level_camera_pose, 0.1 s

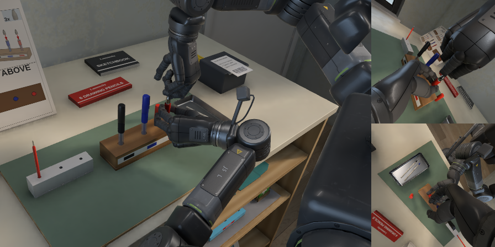R -1 412 699, -56 76 32, 67 65 -38, 20, tips 15 30 124, 23 63 126, 8 68 127, -10 40 66, -21 39 60. L 14 483 689, -48 21 85, 87 0 49, 8, tips 14 -35 125, 23 -57 125, 5 -59 125, -11 -43 56, -22 -42 51. Base. Camera 1376, 7 60 80, 99 -12 0
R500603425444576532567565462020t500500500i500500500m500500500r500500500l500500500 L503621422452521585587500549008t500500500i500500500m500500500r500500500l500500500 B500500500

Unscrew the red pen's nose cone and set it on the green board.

R501603426467576556539564434018i501500500m499497499 L503621422452521585587500549000t502482494i498510496m501508497l501501501
